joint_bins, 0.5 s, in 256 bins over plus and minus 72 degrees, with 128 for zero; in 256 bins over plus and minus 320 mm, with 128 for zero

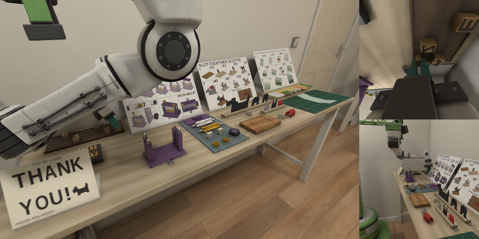R joints -75 67 94 99 -85 -79 -120, 755 80 41, 5 -36 -93, 99 12 0, 13. Torso joints 409. Base. Camera 9 172 414, 76 -46 -46, -54 -84 -4

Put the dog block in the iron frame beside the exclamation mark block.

126 133 124 129 119 118 148 18 128 128 128 128
